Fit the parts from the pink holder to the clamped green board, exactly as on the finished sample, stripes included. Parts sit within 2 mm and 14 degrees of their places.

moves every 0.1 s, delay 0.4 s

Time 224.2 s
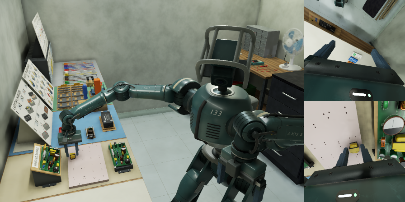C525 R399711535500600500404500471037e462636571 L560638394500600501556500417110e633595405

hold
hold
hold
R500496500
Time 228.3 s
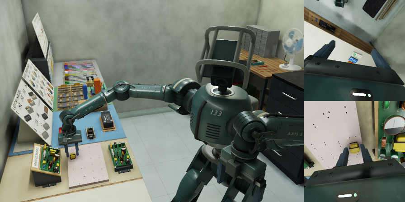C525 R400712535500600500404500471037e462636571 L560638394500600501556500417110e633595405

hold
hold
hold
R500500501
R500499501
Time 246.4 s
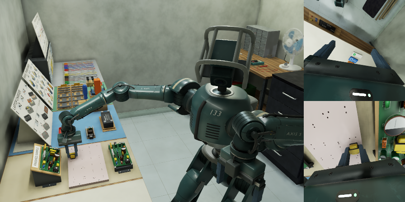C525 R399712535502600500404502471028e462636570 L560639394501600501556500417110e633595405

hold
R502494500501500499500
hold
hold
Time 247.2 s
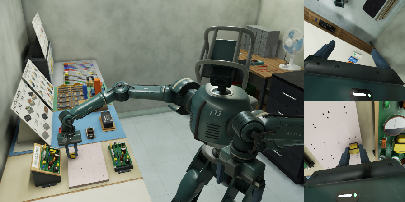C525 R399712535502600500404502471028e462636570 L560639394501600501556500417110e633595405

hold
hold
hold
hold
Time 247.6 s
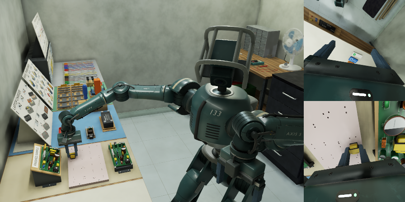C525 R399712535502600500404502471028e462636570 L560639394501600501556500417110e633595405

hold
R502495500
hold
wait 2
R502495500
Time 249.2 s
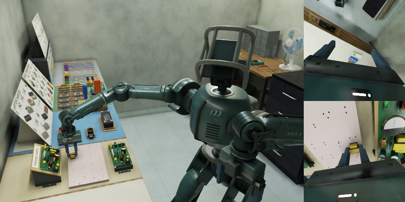C525 R399712535502600500404502471028e462636570 L560639394501600501556500417110e633595405

hold
hold
hold
hold
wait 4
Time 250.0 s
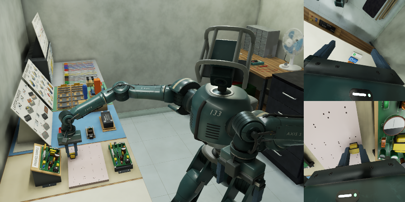C525 R399712535502600500404502471028e462636570 L560639394501600501556500417110e633595405

hold
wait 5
R500494500
hold
hold
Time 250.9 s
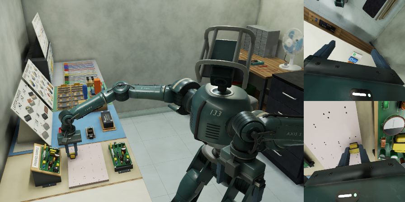C525 R399712535502600500404502471028e462636570 L560639394501600501556500417110e633595405

hold
hold
hold
R501494500
hold
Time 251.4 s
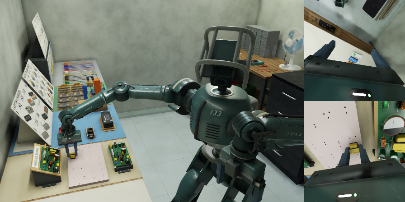C525 R399711535502600500404502471028e462636570 L560639394501600501556500417110e633595405

hold
hold
hold
hold
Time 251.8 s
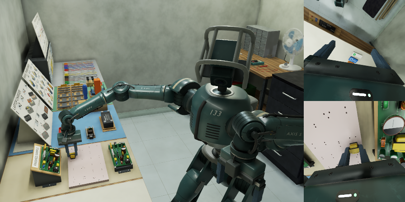C525 R399711535502600500404502471028e462636570 L560639394501600501556500417110e633595405

hold
hold
hold
hold
hold
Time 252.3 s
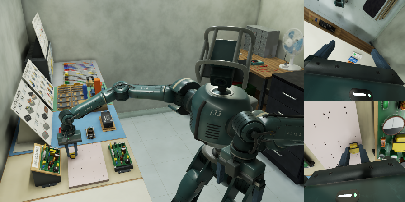C525 R399711535502600500404502471028e462636571 L560639394501600501556500417110e633595405

hold
hold
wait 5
R501495500
hold
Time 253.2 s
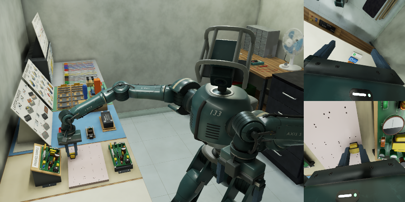C525 R399711535502600500404502471028e462636571 L560639394501600501556500417110e633595405

hold
hold
R501495500
hold
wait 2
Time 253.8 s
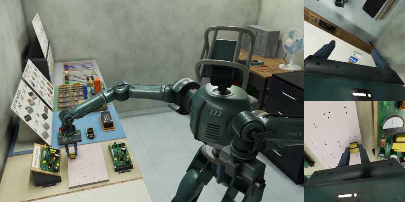C525 R399711535502600500404502471028e462636571 L560639394501600501556500417110e633595405

R501495500
hold
R501495500500500500500
hold
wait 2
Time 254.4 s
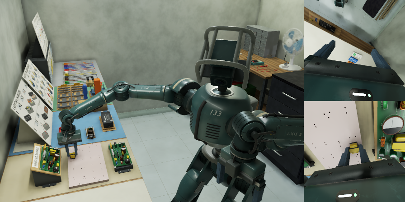C525 R399711535501600500404501471028e462636571 L560639394501600501556500417110e633595405

hold
R501495500
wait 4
R501495500
hold
hold
hold
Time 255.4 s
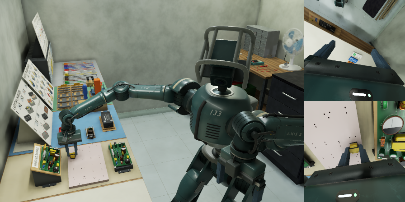C525 R399711535501600500404501471028e462636571 L560639394501600501556500417110e633595405

hold
hold
R501495500
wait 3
R501495500
hold
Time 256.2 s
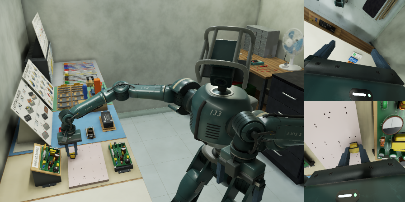C525 R399711535501600500404501471028e462635571 L560639394501600501556500417110e633595405

hold
hold
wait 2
R501495500
hold
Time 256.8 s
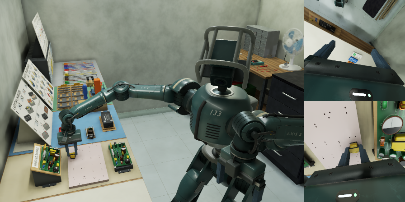C525 R399711535501600500404501471028e462635571 L560639394501600501556500417110e633595405

hold
hold
hold
hold
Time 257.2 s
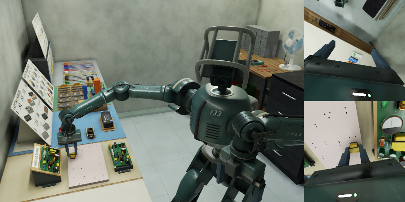C525 R399710535502600500404502471028e462635571 L560639394501600501556500417110e633595405

hold
hold
hold
hold
hold
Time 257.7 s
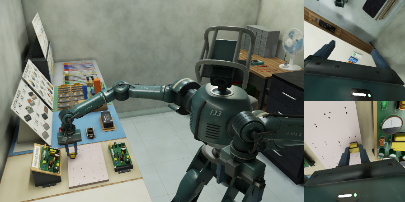C525 R399710535502600500404501471028e462635571 L560639394501600501556500417110e633595405

R501495500
hold
hold
hold
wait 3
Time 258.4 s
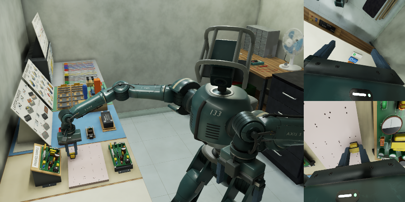C525 R399710535502600500404502471028e462635571 L560639394501600501556500417110e633595405

hold
hold
hold
hold
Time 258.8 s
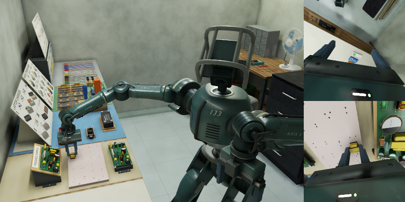C525 R399710535501600500404501471028e462635571 L560639394501600501556500417110e633595405

hold
hold
hold
hold
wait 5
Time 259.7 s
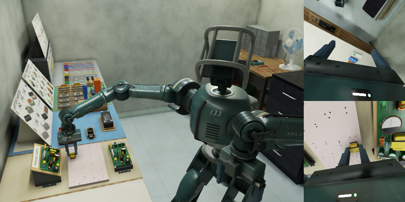C525 R399710535502600500404502471028e462635571 L560639394501600501556500417110e633595405

R501495500
hold
hold
hold
hold
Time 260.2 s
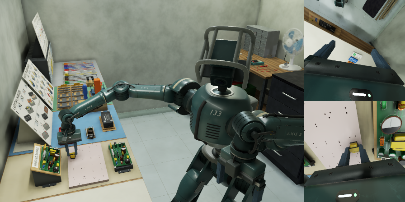C525 R399710535502600500404502471028e462635571 L560639394501600501556500417110e633595405

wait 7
R501497500
R501498500500500501510
R501499500500500501505
hold
R499505501
R499505500
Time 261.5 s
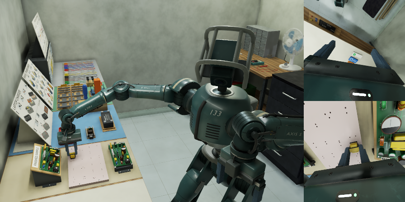C525 R399710535501600500404501471029e462635571 L560639394501600501556500417110e633595405

R500504500
R501503500
hold
R500501500
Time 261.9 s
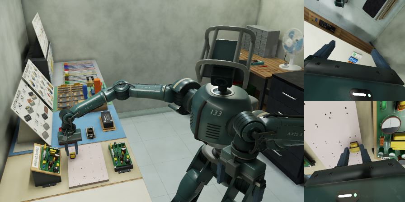C525 R399710535501600500404501471033e462635571 L560639394500600501556500417110e633595405

hold
R500500500500500500467
hold
hold
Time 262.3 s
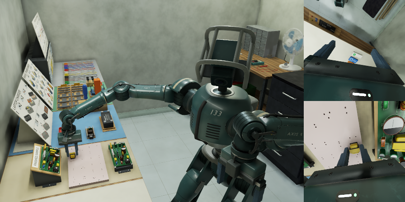C525 R400711535501600500404501471033e462636571 L560639394500600501556500417110e633595405

hold
hold
hold
R500499500
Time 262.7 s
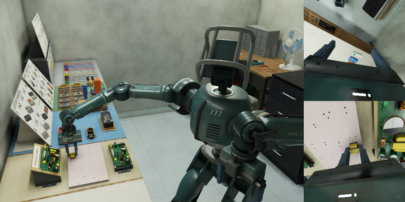C525 R399711535501600500404500471028e462636571 L560639394500600501556500417110e633595405

R500498500500500499500
R500497500
R501496500
R501495500
R501494500
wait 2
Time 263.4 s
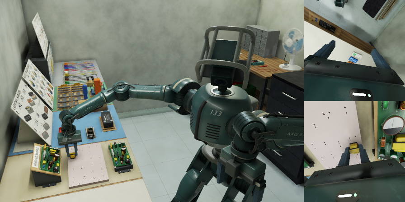C525 R399711535501600500404501471028e462636571 L560639394501600501556500417110e633595405

hold
hold
hold
hold
hold
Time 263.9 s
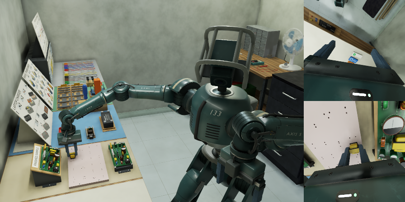C525 R399711535501600500404501471028e462636571 L560639394501600501556500417110e633595405

hold
hold
hold
hold
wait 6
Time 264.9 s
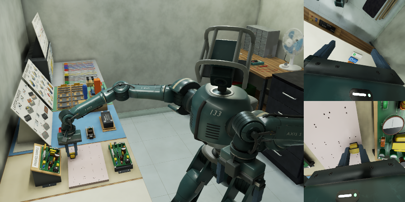C525 R399711535501600500404501471028e462636571 L560639394501600501556500417110e633595405

hold
hold
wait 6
R501495500
hold
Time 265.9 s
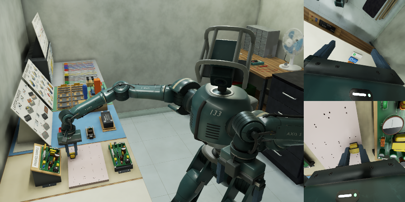C525 R399711535501600500404501471028e462636571 L560639394501600501556500417110e633595405

hold
hold
hold
hold
hold
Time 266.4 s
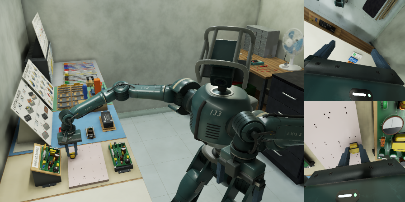C525 R399711535501600500404501471028e462636571 L560639394501600501556500417110e633595405

hold
R501495500
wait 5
R501496499
hold
hold
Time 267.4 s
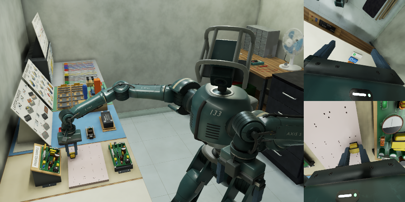C525 R399711535501600500404501471028e462636571 L560639394501600501556500417110e633595405

hold
hold
hold
hold
hold
R501495499
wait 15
R501495499
hold
hold
hold
hold
hold
hold
hold
hold
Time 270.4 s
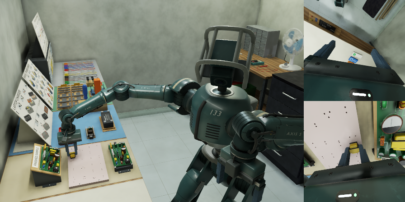C525 R399710535501600500404501471028e462635571 L560639394501600501556500417110e633595405

hold
hold
hold
R501494499
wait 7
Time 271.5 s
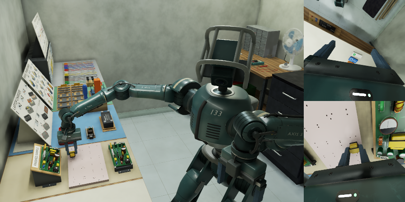C525 R400708534501600500404501471028e462635571 L560639394500600501556500417110e633595405

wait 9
R500499500
hold
hold
hold
hold
hold
hold
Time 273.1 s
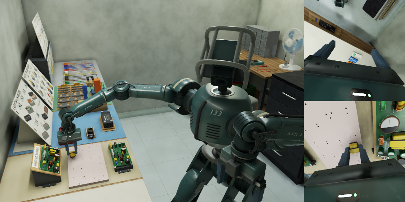C525 R400709535501600500404501471028e462635571 L560639394500600501556500417110e633595405

R500494500
R501488500500502500500
R506485501500509500500
R512486503501519500500
R520487506501531500500
R526489507501540499500e508486527
R530491508501546499500e510485528
R532492507501549499500
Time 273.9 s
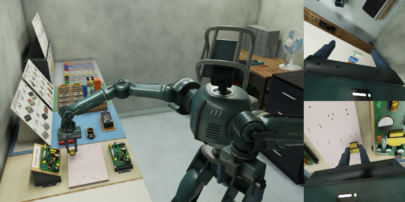C525 R402704535501600500401501484028e463632575 L560639394500600501556500417110e633595405

R532494507501551499500
R532495508501551499500
R532496508500550499500
R532496508500550499500
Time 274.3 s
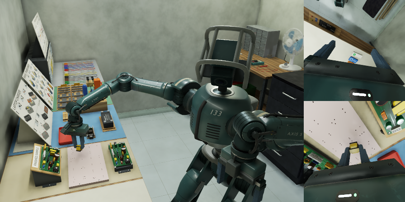C525 R412700538502600501407501536028e467626587 L560639394500600501556500417110e633595405

R532497507500551498500
R532498507501551498500
R532499507500550498500
R532499508500550499500
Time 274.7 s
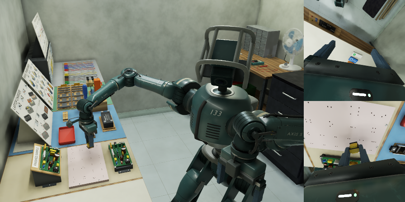C525 R425698540502600500454501589028e472626598 L560639394500600501556500417110e633595405

R532500508500550499500
R531501507500550498500
R530503506499549498500
R528504506499546499500
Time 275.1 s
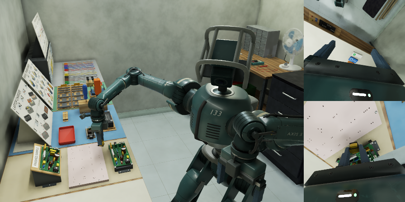C525 R439697543504600498524501597028e479629608 L560639394500600501556500417110e633595405

R523506505499537499500
R517508504500527499500
R509512502500515499500
R503513501
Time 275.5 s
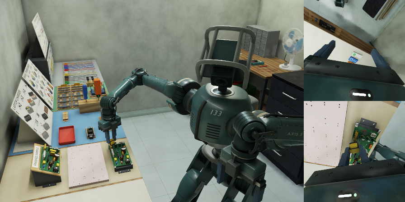C525 R453698546502600495585501552028e486634616 L560639394500600501556500417110e633595405

R500511500
R499506500
R499503500
hold
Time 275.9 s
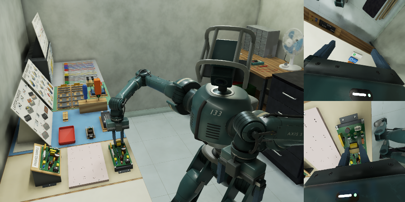C525 R458702547501600494596500529028e489635618 L560639394500600501556500417110e633595405

R500501500
hold
hold
hold
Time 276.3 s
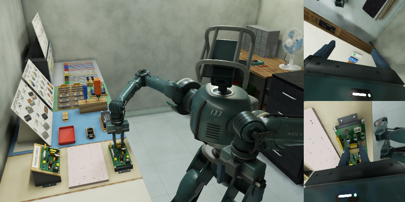C525 R458704547501600494596500529028e488635618 L560639394500600501556500417110e633595405

R500503500
R500507501
R500508501
R500506500
R501504500
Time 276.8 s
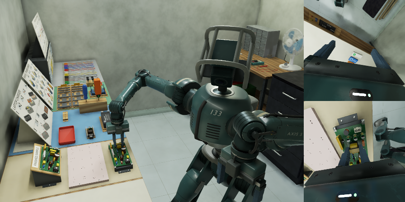C525 R458704547501600494596500529028e488636617 L560639394500600501556500417110e633595405

hold
R500500500
hold
hold
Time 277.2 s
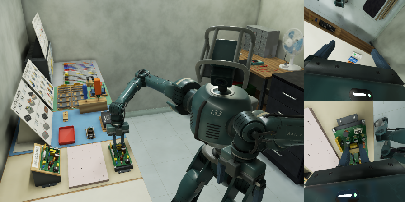C525 R458707547501600494596500529028e488636617 L560639394500600501556500417110e633595405

R500501500
R500502500
R500502500
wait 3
R500502500500500500510
R500502500500500500504
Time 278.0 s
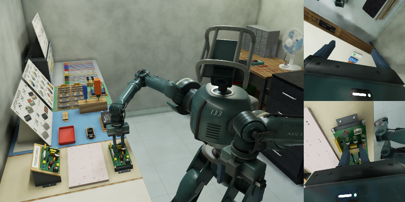C525 R458708548502600494596500529028e488636617 L560639394500600501556500417110e633595405

R500501500
R501496500
R500487500
R502469499
R504456499501500501500
R506456498502500501500
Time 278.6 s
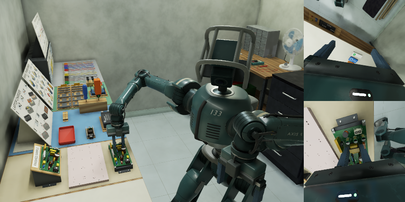C525 R458707547502600494596500529032e488636617 L560639394500600501556500417110e633595405

R508463498502500500540
R510471497502500500540
R510477497503500500540
R510484497503500500540
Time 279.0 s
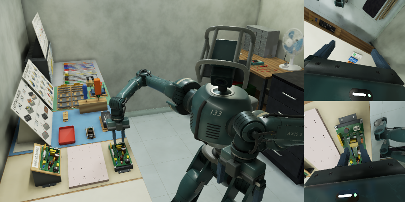C525 R459694547500600495596501529032e489635618 L560639394500600501556500417110e633595405

R509490497502500500540
R507499498501500500540
R505507498501500500537
R503510499
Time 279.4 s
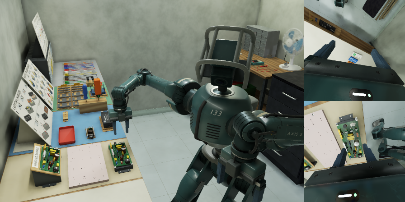C525 R463683546500600498596500529059e488633617 L560639394500600501556500417110e633595405

R501508500
R500505500
hold
R499501500
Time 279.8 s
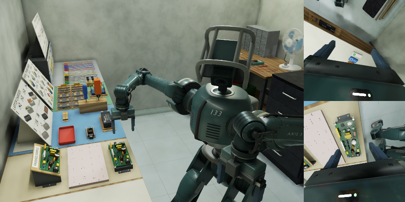C525 R465683545500600500596500529095e487633617 L560639394500600501556500417110e633595405

hold
hold
hold
hold
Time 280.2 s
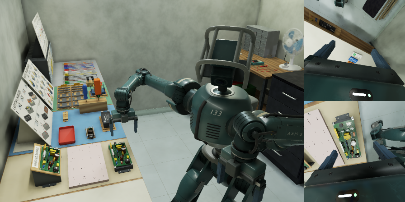C525 R465685545500600500596500529110e487633617 L560639394500600501556500417110e633595405

hold
hold
hold
hold
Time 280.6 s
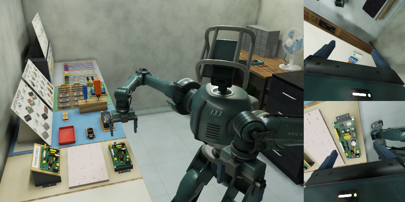C525 R465685545500600500596500529110e487633617 L560639394500600501556500417110e633595405

hold
hold
hold
hold
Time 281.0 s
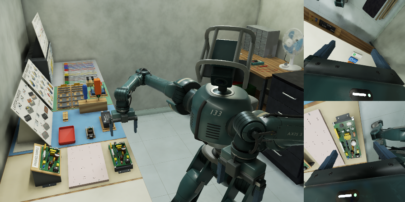C525 R465685545500600500596500529110e487633617 L560639394500600501556500417110e633595405

done
